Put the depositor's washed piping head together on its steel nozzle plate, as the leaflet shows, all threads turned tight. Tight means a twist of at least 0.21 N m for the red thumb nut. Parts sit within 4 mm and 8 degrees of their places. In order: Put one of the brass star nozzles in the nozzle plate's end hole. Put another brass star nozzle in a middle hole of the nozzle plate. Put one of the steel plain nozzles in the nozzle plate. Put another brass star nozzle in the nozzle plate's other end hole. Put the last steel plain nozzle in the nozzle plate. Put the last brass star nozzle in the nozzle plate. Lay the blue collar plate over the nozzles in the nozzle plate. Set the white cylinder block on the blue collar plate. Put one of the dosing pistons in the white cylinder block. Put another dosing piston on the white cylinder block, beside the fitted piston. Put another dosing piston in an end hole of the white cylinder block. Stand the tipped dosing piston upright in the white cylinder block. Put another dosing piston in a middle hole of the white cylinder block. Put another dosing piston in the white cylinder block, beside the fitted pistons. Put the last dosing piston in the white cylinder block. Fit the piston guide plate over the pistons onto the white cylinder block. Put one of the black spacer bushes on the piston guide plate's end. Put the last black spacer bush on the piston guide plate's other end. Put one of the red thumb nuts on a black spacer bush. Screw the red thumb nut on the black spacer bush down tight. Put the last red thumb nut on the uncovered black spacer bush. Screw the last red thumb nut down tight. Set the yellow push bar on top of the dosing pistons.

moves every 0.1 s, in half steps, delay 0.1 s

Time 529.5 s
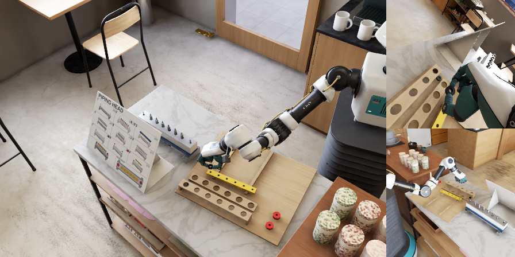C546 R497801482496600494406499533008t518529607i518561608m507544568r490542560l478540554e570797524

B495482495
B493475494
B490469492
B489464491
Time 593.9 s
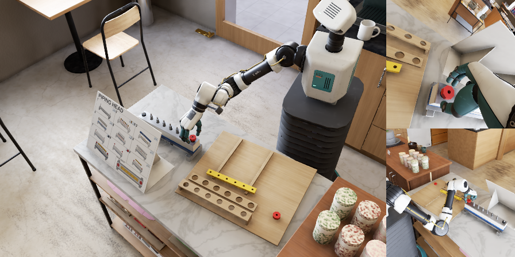C546 R478807530500600500422500437042t515518624i524576625m506575625r490540566l479539559e526803607

R520468483499490502500
R538472463500482500500
R556484445500472500500
R566498432500466500500
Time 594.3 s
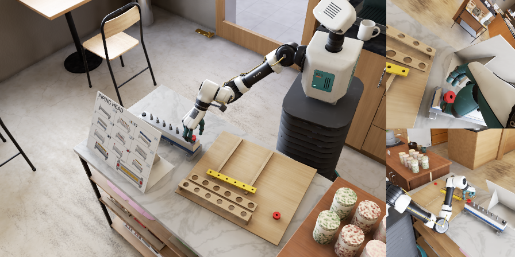C546 R483802525500600499428500430044t515517624i524577625m506576625r490540566l479539560e527804600

R574508427500462500500
R574510425500462500500
R572510426500462500500
R571510428500462500500
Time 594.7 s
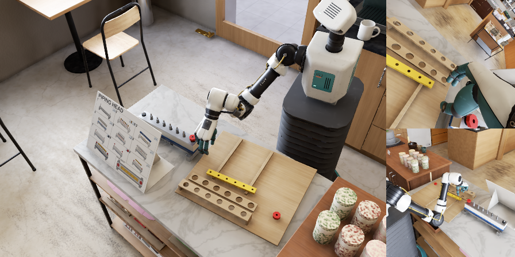C546 R498804510500600500450500413044t515517624i524577625m506576625r490540566l479539560e538812580

R573512429500462500500
R574512425499462502500
R574512427499464502500
R574512425500462500500
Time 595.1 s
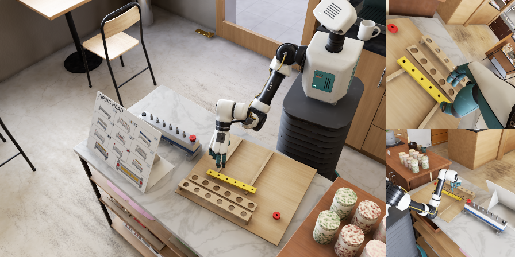C546 R512807494500600500475500403044t515517624i524577625m506576625r490540566l479539560e551814562

R574514427500462500500
R572516426500462500500
R571516428500464500500
R571516428500462500500
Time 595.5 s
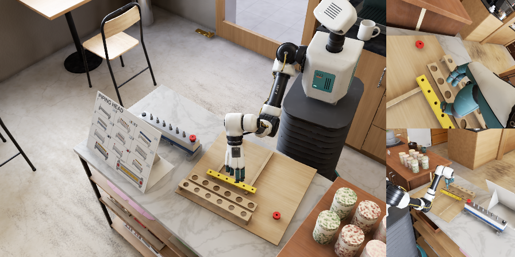C546 R527811478500600500503500400044t515517624i524577625m506576625r490540566l479539560e565812549

R574516427500462500500
R574518427498464499500
R574520425497462501500
R573520429499462502500
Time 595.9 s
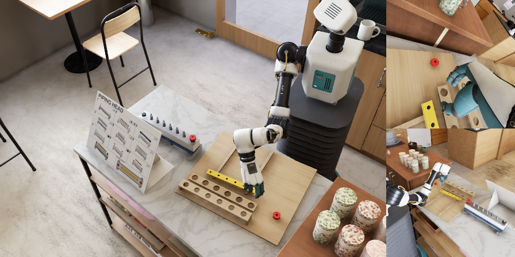C546 R542816463500600500530500404044t515517624i524577625m506576625r490540566l479539560e574806539

R574520427500462500500
R570520430498464499500
R558526441498470499500
R543530458498478499500
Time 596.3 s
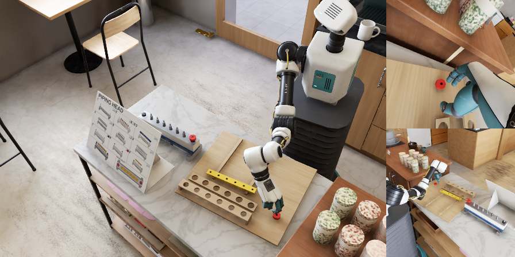C546 R557821448500600501554501416044t515517624i524577625m506576625r490540566l479539560e579797531

R523522480
R510508494497496501500
hold
hold
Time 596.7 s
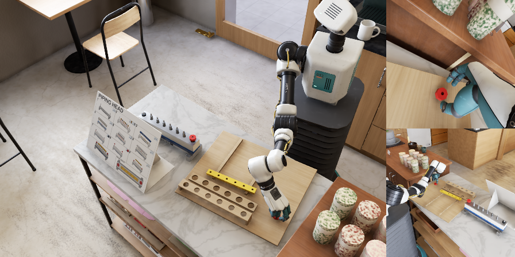C546 R561825443500600500561500421044t515517624i524577625m506576625r490540566l479539560e580793529

R504514502500502500500
R504530502
R504534502501502498500
R502520501t500505500i500495500m500495500
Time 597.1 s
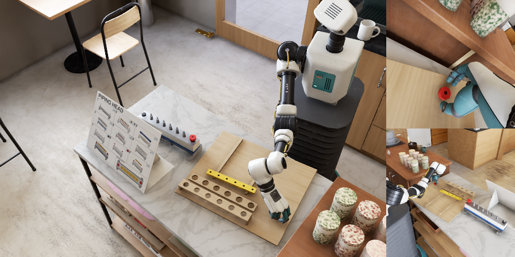C546 R561830444500600500560500420044t515517624i524577625m506576625r490540566l479539560e580795529

R504512502
R504506502t500505500m500495500
Rt500504500i500496500m500495500
Rt500504500i500496500m500495500
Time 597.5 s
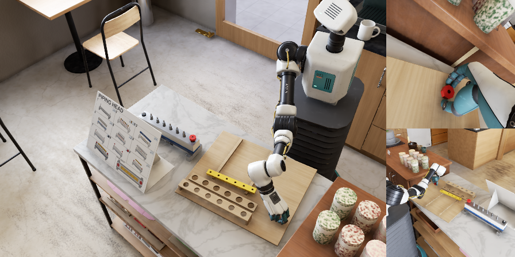C546 R561833444501600500560500420034t515522624i524572625m506571625r490540566l479539560e580796530

Rt500504500i500496500m500495500
Rt500504500i500496500m500495500
Rt500501500i500496500m500499500
Rt500499500i500496500
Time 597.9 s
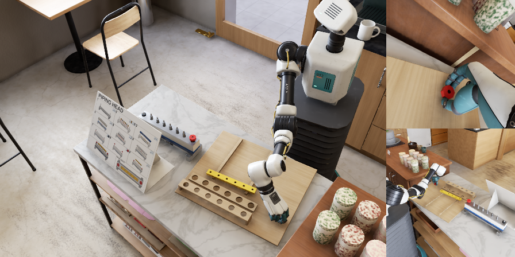C546 R561833444501600500560500420026t515525625i524567625m506566626r490540566l479539560e580796530

Rt500503499i499500500m500498499
R502496501t501509498i499499499m500495498r500500499l500500499
R502490501r500500497l500500497
R502480501t500507499m500496499l501500497
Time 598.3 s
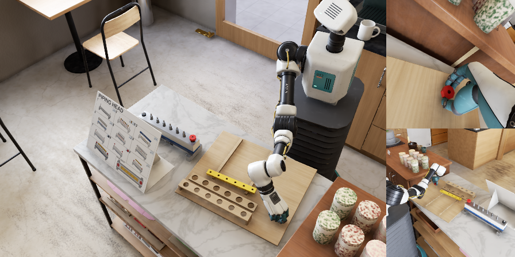C546 R561833444501600500560500420025t515526624i523567625m506566625r490540566l479539559e580796530

R504468502t500507499i500497500r500500497
R504460502t500508499m500495499r500500497l501501497
R502454501t500508498i500496499m500495498
R502452501r500500497
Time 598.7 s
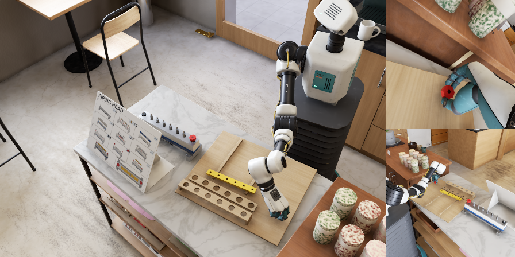C546 R561826444501600500560500420025t515526624i524567626m506566626r490540562l479540556e580795529

R502468501t500509498r500501497l500500498
R504486502m500495498l500500498
Rr500501497l500500498
Rl500501498
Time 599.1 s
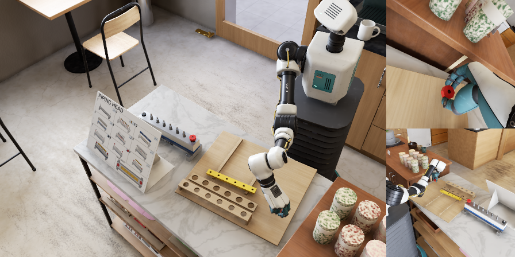C546 R561821444501600500560500420024t515526624i524566625m506565625r490541558l479540553e580793528

R498496504t500510498r500501498
R478490523499508502500
R456482545499516502500i499496499m500494498r499501499l500501499
R436476562500522500500r499501499
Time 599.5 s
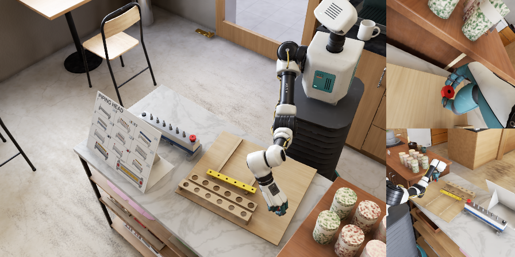C546 R558820447500600500557500418024t515526624i524566625m506565625r490542556l478541551e579794529

R425470572501526498500t501511497i499495499
R419470579502526501500
R419470579502526501500
R420470577502528501500
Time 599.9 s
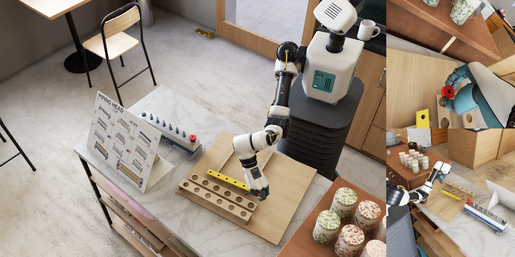C546 R541815462500600500541500409024t515526624i524566625m506565625r490543556l478542551e573802536

R420472577500528500500
R419472579500528500500
R419472579503528499500
R418472578502528501500
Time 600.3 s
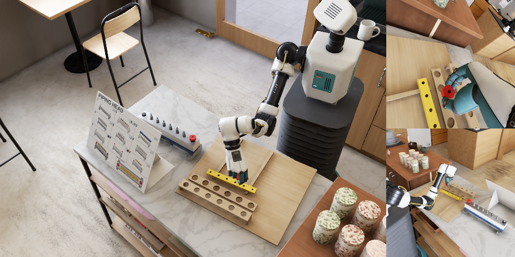C546 R524810478500600499521499402024t515527624i524566625m506565625r490543556l478542551e560808547

R418474578500528500500
R420474577500526500500
R419472579500526500500
R419474579502528501500
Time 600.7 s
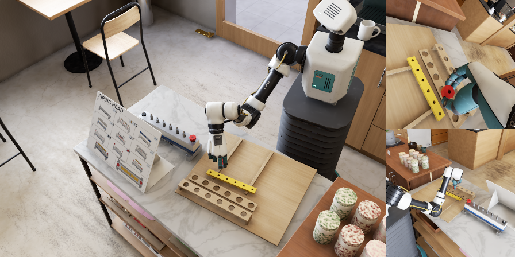C546 R506805494500600500502500400024t515527624i524566625m506565625r490543556l478542551e543808562

R419474579500528500500
R420476577500528500500
R419476579500528500500
R419478579500528500500
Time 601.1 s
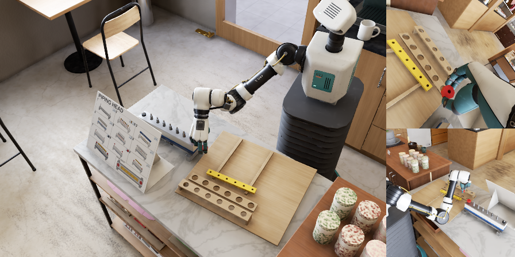C546 R489800511500600500481500402024t515527624i524566625m506565625r490543556l478542551e528803582

R419476579499528502500
R419478579499528502500
R419480579500528500500
R417484580500528500500
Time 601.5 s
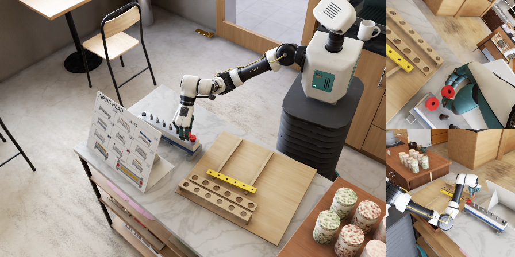C546 R471796527500600500462500408024t515527624i524566625m506565625r490543556l478542551e518792603

R418490578500528500500
R418496578499528502500
R419498579501528503500
R418498580501530503500
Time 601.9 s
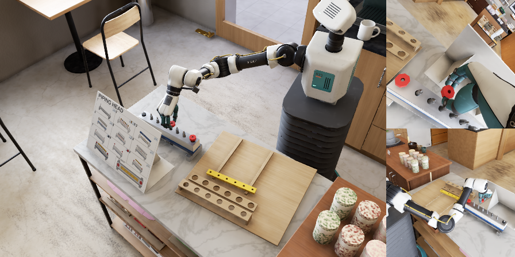C546 R453795543500600500444500417024t515527624i524566625m506565625r490543556l478542551e515779619

R418498580500528500500
R417500580500528500500
R417500580499528502500
R420508577501528503500
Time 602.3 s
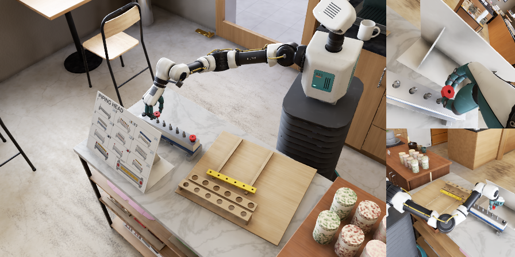C546 R435796560500600500428500431024t515527624i524566625m506565625r490543556l478542551e514773623

R424514574501526503500
R443528557502522501500
R464534538502514501500
R484524519502508501500
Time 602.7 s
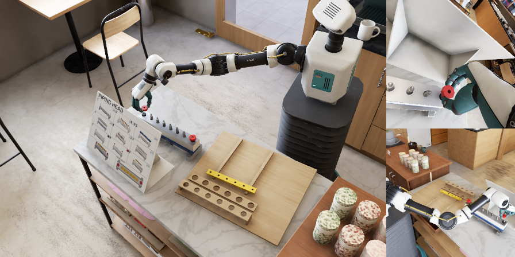C546 R420801574500600500417500444024t515527624i524566625m506565625r490543556l478542551e512774616

hold
hold
hold
hold
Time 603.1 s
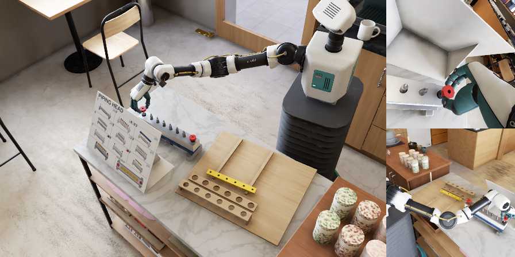C546 R418803576500600500416500446024t515527624i524566625m506565625r490543556l478542551e512775614

hold
hold
R506496501
hold
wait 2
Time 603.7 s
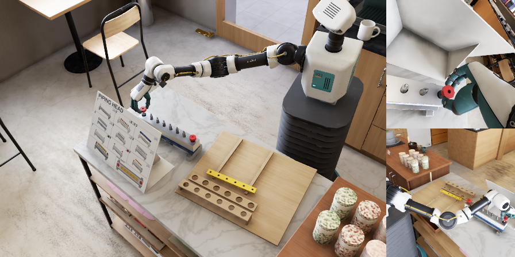C546 R419803575500600500416500446024t515527624i524566625m506565625r490543556l478542551e512775614

R504500502
R503504504
R504506502
R505506503497502501500
R506502501497514501500
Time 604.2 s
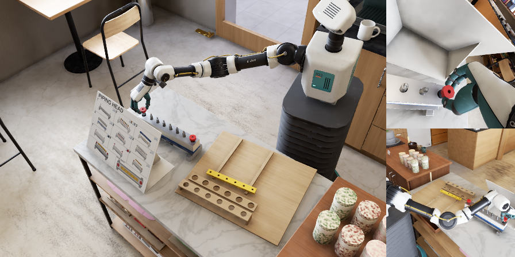C546 R418804576500600500416500446024t515527624i524566625m506565625r490543556l478542551e513776614

R505498503500530500500
R504500500500540500500
R504500500500540500500
R504500500500540500500
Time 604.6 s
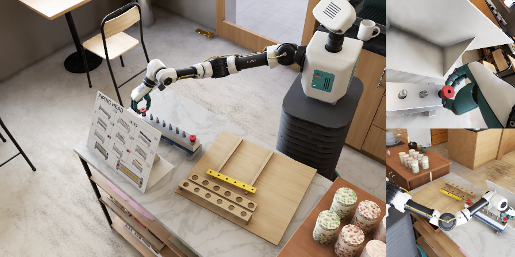C546 R418805576500600499408499462024t515527624i524566625m506566625r490543556l478542551e513778615

R506496501500540500500
R504498500500540500500
R504498500502540501500
R504498500502540501500
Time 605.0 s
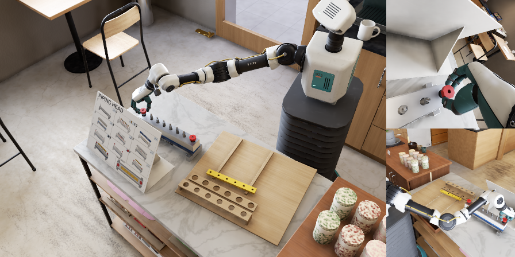C546 R418806576500600499400499490024t515527624i524566625m506566625r490543556l478542551e514782610

R506500501500538500500
R506500501500540500500
R504500500500536500500t500510498m500493497
R505498498501524498500
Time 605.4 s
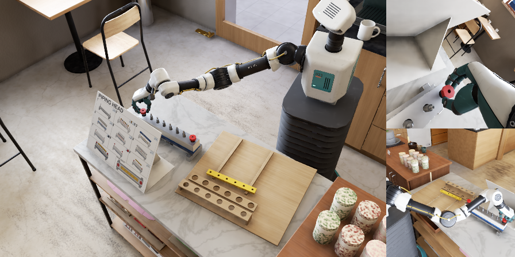C546 R418807576499600499402499519024t515527624i524567625m506566626r490543556l478542551e514784601

hold
hold
hold
Rt501505499i500497499m500496499
Rt499500500i500499500m500500501
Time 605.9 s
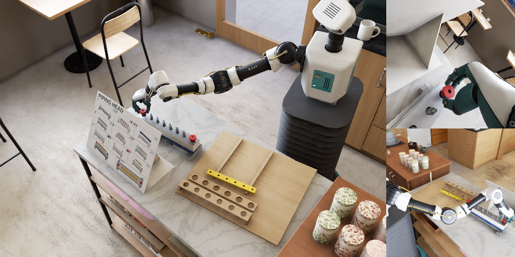C546 R418807575500600500405500530025t513527624i524567625m506567626r490543556l478542551e514784596

Rt500498500i500502500m500502500
Rt500496500i500504500m500504500
R504498502t501492500i499508500m500508499r500499502l500499501
Ri499508500m500508499r501497503l501497503
Rt501495500i499505500r500498506l500499504
Rt501498500i500501500m500501500r500499504l501499503
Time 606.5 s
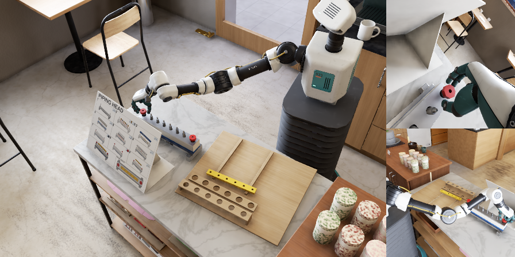C546 R418807575500600500404500529039t514520624i524574625m506574625r490541557l478541552e514784596

Rr500500503l501500506
R505494503r500500502
Rr500500502
R504494502r500500502
